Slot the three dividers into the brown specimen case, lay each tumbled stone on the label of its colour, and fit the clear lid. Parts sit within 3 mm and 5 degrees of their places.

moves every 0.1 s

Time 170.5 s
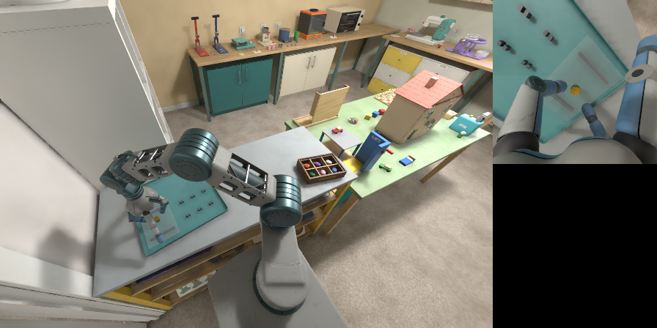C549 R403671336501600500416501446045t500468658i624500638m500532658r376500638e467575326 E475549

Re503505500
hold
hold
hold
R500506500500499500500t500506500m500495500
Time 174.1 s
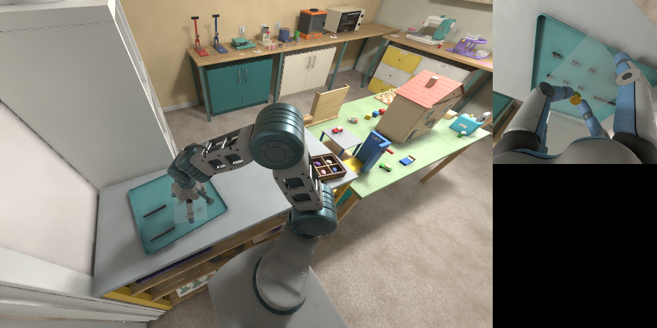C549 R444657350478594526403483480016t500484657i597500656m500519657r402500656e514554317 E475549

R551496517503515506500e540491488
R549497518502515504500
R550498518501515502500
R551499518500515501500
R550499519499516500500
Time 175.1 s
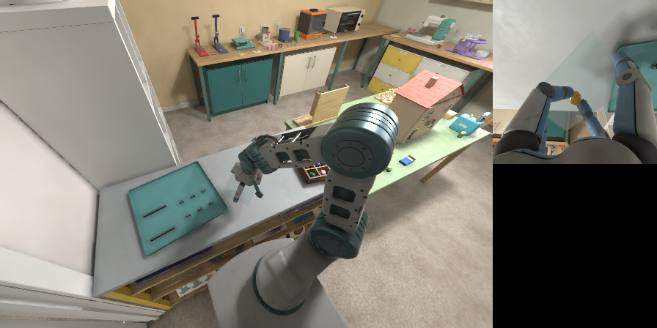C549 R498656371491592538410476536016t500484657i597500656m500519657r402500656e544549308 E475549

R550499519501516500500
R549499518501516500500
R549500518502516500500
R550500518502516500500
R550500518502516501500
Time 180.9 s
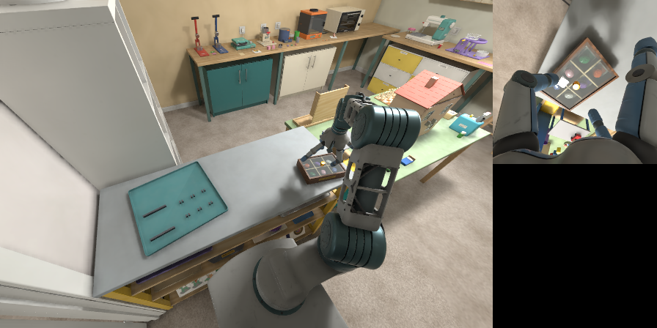C549 R591651400509599514477489597083t500449657i623500639m500551657r377500639e568558327 E475549

R487478473515500492500r499500499
R488482474514500492500
R489483476513499492500
R491487481511499494500
R493491487508500496500
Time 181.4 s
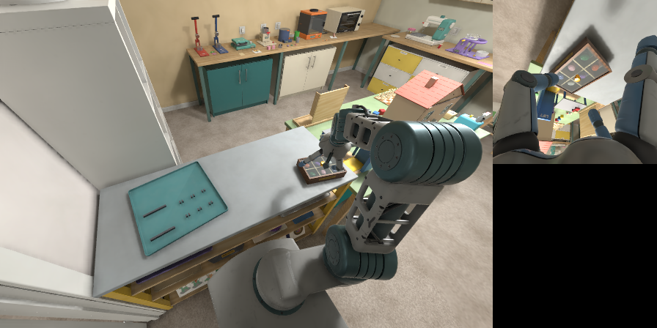C549 R585641388523589539473468591083t500449657i624500638m500551657r376500638e562549300 E475549

R496495494
R499498498501500499500
R500500500
hold
hold
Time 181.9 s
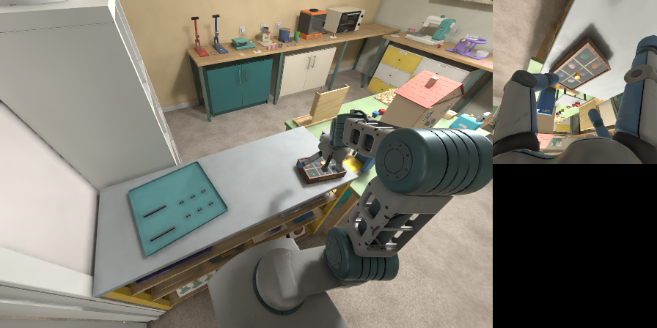C549 R584639386525587542472465589083t500449657i624500638m500551657r376500638e562548296 E475549

hold
hold
hold
hold
hold
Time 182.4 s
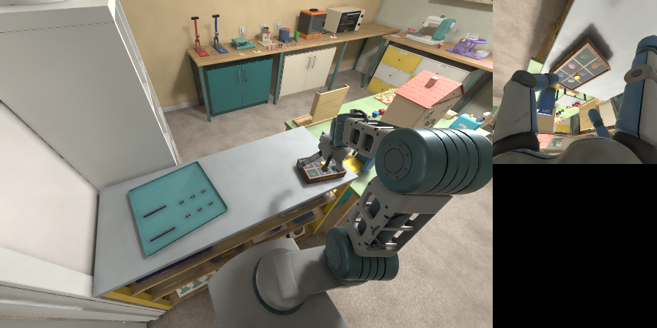C549 R584639386525587542472465589083t500449657i624500638m500551657r376500638e562548296 E475549

done
